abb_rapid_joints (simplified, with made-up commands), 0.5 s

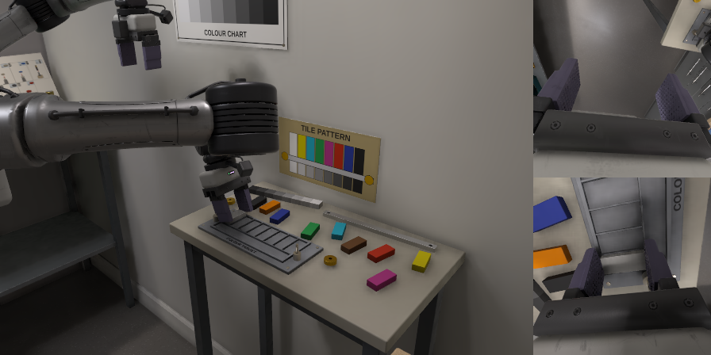R joints 93 50 -113 114 75 -89 -23, 461 -297 31, 0 -35 -94, -100 0 0, 51. L joints 114 15 -87 95 114 -97 82, 449 -12 331, 0 0 -100, 0 -100 0, 94. Torso joints 463. Base. Camera -92 -922 464, 67 63 -39, 68 -73 -3
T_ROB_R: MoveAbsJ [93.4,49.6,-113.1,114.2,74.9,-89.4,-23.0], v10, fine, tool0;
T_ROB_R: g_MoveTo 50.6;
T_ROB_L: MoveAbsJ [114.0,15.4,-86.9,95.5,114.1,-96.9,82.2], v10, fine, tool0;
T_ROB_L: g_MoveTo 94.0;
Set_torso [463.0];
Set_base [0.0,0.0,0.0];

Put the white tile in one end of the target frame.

T_ROB_R: MoveAbsJ [93.4,49.8,-113.1,114.4,74.6,-89.1,-23.0], v10, fine, tool0;
T_ROB_R: g_MoveTo 65.6;
T_ROB_L: MoveAbsJ [114.0,15.4,-86.9,95.4,114.1,-96.9,82.2], v10, fine, tool0;
